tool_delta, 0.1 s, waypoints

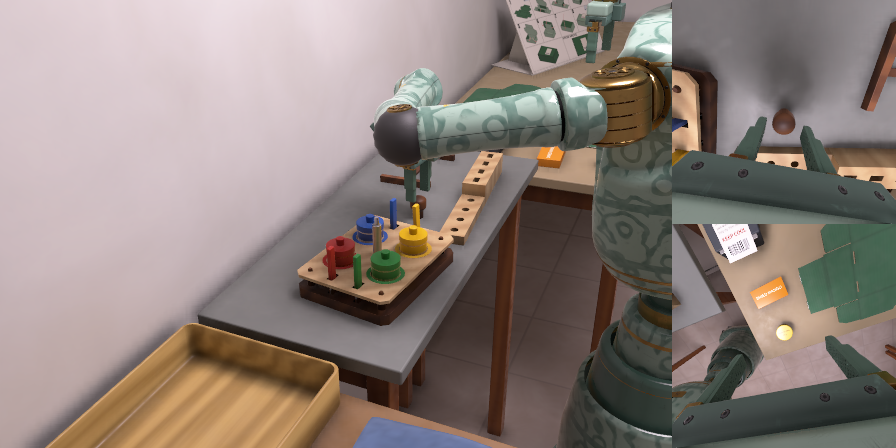R 601 481 1704, 0 100 0, 57 -1 82, 110. L 134 644 1330, 0 100 0, 57 0 82, 48. Base. Camera 705, -3 47 88, 100 5 0

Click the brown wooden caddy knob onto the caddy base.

R501500501500501500500 L500500524500502500500 B500500500
